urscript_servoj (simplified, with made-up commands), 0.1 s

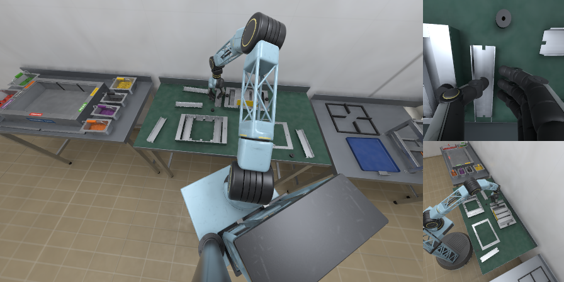R joints 35 55 25 83 -26 48 -58, 789 -255 39, -1 1 -100, 55 84 1, 18, tips 0 -22 176, 30 19 178, 0 19 178, -30 20 178. Torso joints 550. Base. Camera 2 173 836, 46 -23 -86, -44 -90 0
servoj([0.6089, 0.9531, 0.4291, 1.4565, -0.4624, 0.8411, -1.0178])
rq_move(225)
set_thumb([0.000, -0.022, 0.176])
set_index([0.030, 0.019, 0.178])
set_middle([0.000, 0.019, 0.178])
set_ring([-0.030, 0.020, 0.178])
set_torso([0.550])
set_base([0.000, 0.000, 0.0000])

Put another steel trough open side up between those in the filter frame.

servoj([0.6128, 0.9731, 0.4350, 1.4539, -0.4860, 0.8223, -1.0121])
set_middle([0.000, 0.020, 0.178])
set_base([0.000, 0.000, -0.0002])
